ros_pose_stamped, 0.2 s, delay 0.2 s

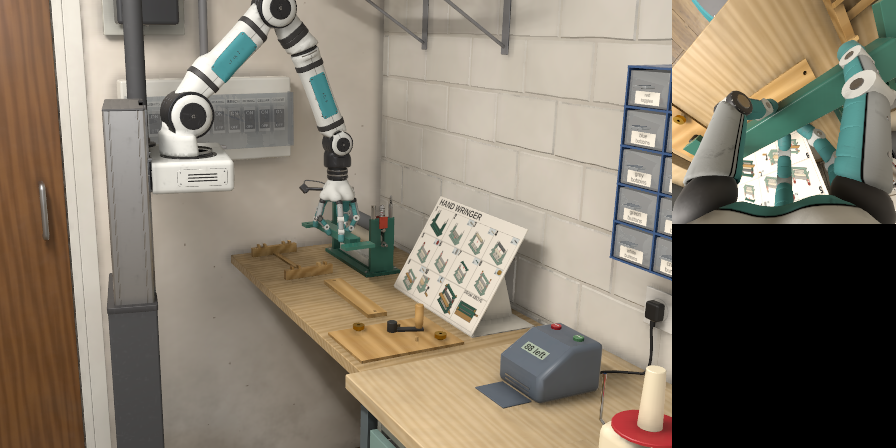R 480 78 1023, 0 0 -100, 98 18 0, 33, tips 0 -25 146, 89 -29 145, 14 20 146, -14 20 145, -90 -30 145. Base. Camera -76 -2045 1598, 24 94 -25, 97 -25 1
pose: {position: {x: 0.4804, y: 0.0782, z: 1.0225}, orientation: {x: 0.641, y: 0.767, z: 0.001, w: 0.003}}
gripper: {position: 0.0335}
thumb: {thumb_x: 0.0000, thumb_y: -0.0253, thumb_z: 0.1461}
index: {index_x: 0.0893, index_y: -0.0286, index_z: 0.1449}
middle: {middle_x: 0.0135, middle_y: 0.0202, middle_z: 0.1459}
ring: {ring_x: -0.0138, ring_y: 0.0203, ring_z: 0.1453}
little: {little_x: -0.0898, little_y: -0.0296, little_z: 0.1449}
base: {forward: 0.0000, left: 0.0000, turn_left: 0.000}

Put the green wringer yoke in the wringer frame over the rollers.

pose: {position: {x: 0.5284, y: 0.1584, z: 1.0693}, orientation: {x: 0.641, y: 0.768, z: 0.003, w: 0.001}}
gripper: {position: 0.0188}
thumb: {thumb_x: 0.0000, thumb_y: 0.0004, thumb_z: 0.1306}
index: {index_x: 0.0893, index_y: -0.0284, index_z: 0.1448}
middle: {middle_x: 0.0115, middle_y: -0.0017, middle_z: 0.1349}
ring: {ring_x: -0.0113, ring_y: 0.0003, ring_z: 0.1354}
little: {little_x: -0.0895, little_y: -0.0294, little_z: 0.1451}
